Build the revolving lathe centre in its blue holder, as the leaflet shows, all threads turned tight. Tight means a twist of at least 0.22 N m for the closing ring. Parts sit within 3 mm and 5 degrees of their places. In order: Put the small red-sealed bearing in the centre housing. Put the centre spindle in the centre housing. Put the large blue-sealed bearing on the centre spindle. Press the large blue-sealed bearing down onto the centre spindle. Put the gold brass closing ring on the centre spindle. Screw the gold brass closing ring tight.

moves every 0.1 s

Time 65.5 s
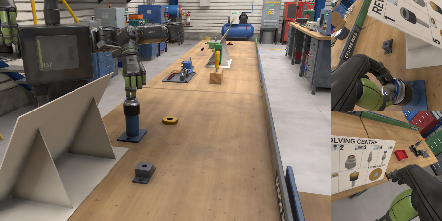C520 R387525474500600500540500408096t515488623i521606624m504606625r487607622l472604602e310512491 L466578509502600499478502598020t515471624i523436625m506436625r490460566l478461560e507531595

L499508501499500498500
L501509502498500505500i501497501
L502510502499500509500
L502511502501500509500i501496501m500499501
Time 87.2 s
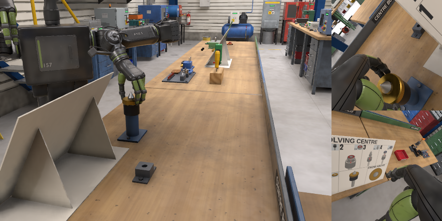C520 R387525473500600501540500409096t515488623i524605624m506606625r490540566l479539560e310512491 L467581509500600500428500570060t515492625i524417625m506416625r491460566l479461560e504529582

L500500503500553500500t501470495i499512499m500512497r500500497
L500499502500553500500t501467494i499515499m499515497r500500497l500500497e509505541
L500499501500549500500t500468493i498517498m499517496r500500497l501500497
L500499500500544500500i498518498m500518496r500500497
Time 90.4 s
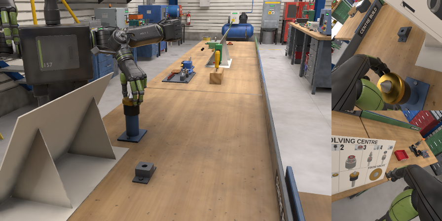C520 R388525474500600500540500409096t515488623i524605624m506606625r490540566l479539560e310512491 L467582509499600499434500575060t515491625i524416626m506416626r490460566l479461559e504528585

L499498501501474500500t500502500i500499500m500499500
L499499502501501500500t501491500i499503500m500505499r500500499
L500499502500530500500t502479497i499510499m500512497r500500497l500500498
L500499502500547500500t502468494i499516498m500517496
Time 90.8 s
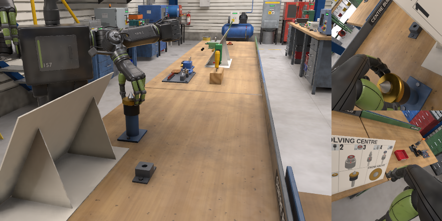C520 R387525474500600500540500409096t515488623i524605624m506606625r490540566l479539560e310512491 L467582509499600500433500574058t515490625i523417626m506417625r490460565l479461559e504528584

L500499502500551499500t501470494i499516498r500500497l501500497e512507543
L500499501500550499500t500469493i499518497m500519496r500500497
L500499501500547500500l501499498e505505528
L500499501500543500500r500500497l500500498
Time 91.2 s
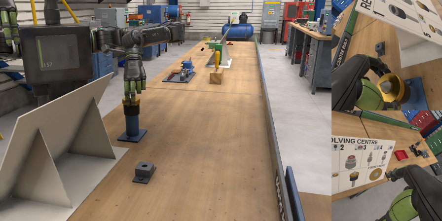C520 R387525474500600500540500408096t515488623i524605624m506606625r490540566l479539560e310512491 L467582509500600500500500600056t516489624i524418625m506417625r490460561l479461556e508531599

L500499501500540500500
L500499501500540501500t500472495i498515499m500516497r500499497l500500498
L500499501500540501500t499476496i498513499m500514497l500499498
L500500501500542500500t499479497i498511499m500513498r500499498l500499498
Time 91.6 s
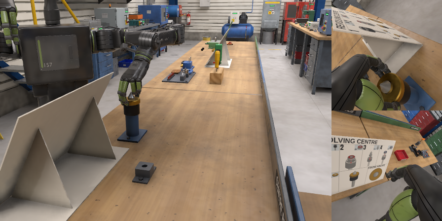C520 R387525474500600500540500408096t515488623i524605624m506606625r490540566l479539560e310512491 L467582509500600500550500587056t516489624i524418625m506418625r490460559l479460554e508534599

L500500501500545500500t499481498m500512498r500499498l500499498
L500500501501549500500t498481498i499511499
L500500501501554500500t498480497r500499499l500499499
L500500501501556500500t499474496i499514499m500515497r500498499
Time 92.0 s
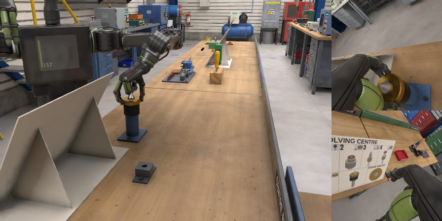C520 R387525474500600500540500409096t515488623i524605624m506606625r490540566l479539560e310512491 L467582509500600499597500525057t515489624i524418625m506417625r490458557l478459551e505538585

L500500501501556500500t500470494i498516498m500517496
L499499501500546500500t500483498i499509499m500510498r500499500e481497457
L499499500500526499500t500499500i500501500m500501500r500501500
L499499501500500499500t500502500i500498500m500498500
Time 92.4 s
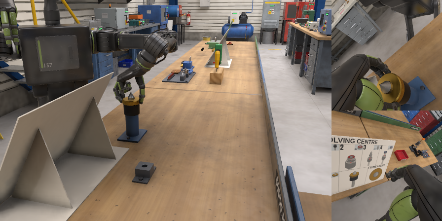C520 R387525474500600500540501409096t515488623i524605624m506606625r490540566l479539560e310512491 L467582509499600499593500463057t515490624i524418625m506417625r490457556l478459551e499538570

L500499501500471500500t500504500i500496500m500496500r500501500
L500499501500452500500t500508500i499491500m500491500r500501502l500501501
L500499502500445500500i499491500m500493500r500501504e517497545
L499499501500445501500t500504500i499495500m500496500l501502505
